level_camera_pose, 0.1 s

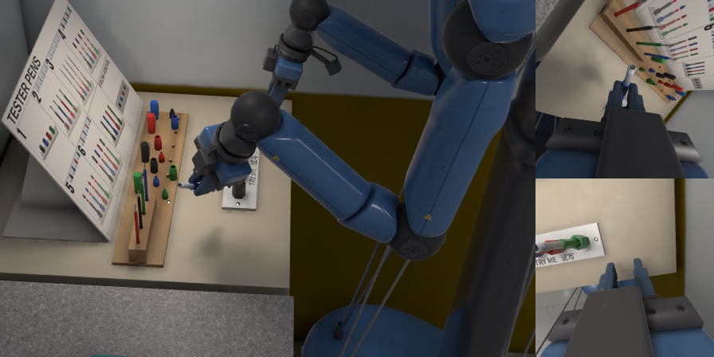R 56 1016 1402, -26 96 1, 3 0 100, 30. L -70 948 1066, -39 88 29, -45 -45 77, 13. Base. Camera 1943, 3 66 75, 100 -5 0
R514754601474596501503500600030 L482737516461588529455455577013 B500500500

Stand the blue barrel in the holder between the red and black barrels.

L484733520451582529479457588000
